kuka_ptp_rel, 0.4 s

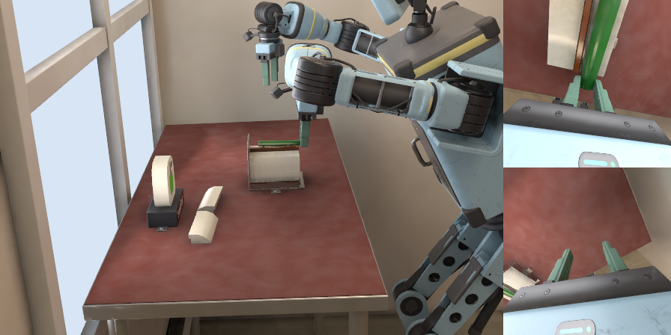R joints 125 69 -78 95 -85 109 -128, 478 -444 1066, 1 1 -100, -41 -91 -1, 56. L joints 130 8 -94 105 -82 85 -83, 400 -39 987, 9 1 -100, 0 -100 -1, 25. Torso joints 409. Base. Camera 504 1706 1556, 2 -94 -34, -100 -1 -5

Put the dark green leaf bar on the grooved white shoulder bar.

R: PTP_REL {A1 -0.01, A2 -0.04, A3 -0.02, A4 -0.06, A5 -0.02, A6 -0.01, A7 -0.02}
L: PTP_REL {A1 -0.94, A2 0.25, A3 -0.71, A4 0.39, A5 -1.25, A6 -0.97, A7 0.14}
L: GRIP(0.2)
